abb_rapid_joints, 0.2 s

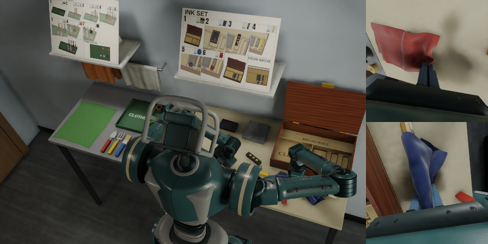R joints 88 67 -120 111 78 -75 138, 339 -365 19, -17 -17 -97, -98 4 17, 19. L joints 78 3 -108 98 80 -97 80, 323 21 34, -2 40 -92, -31 -87 -37, 2. Torso joints 429. Base. Camera -568 -419 1512, 56 36 -75, 39 -91 -15
T_ROB_R: MoveAbsJ [88.4,67.4,-120.0,111.1,77.8,-75.0,138.1], vmax, fine, tool0;
T_ROB_R: g_MoveTo 19.2;
T_ROB_L: MoveAbsJ [78.0,2.8,-107.7,97.6,79.9,-96.8,80.4], vmax, fine, tool0;
T_ROB_L: g_MoveTo 2.1;
Set_torso [428.6];
Set_base [0.0,0.0,0.0];

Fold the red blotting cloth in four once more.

T_ROB_R: g_MoveTo 14.8;
T_ROB_L: MoveAbsJ [79.1,3.0,-106.3,98.6,80.9,-97.7,80.2], vmax, fine, tool0;
T_ROB_L: g_MoveTo 5.1;
Set_base [0.1,0.0,0.0];
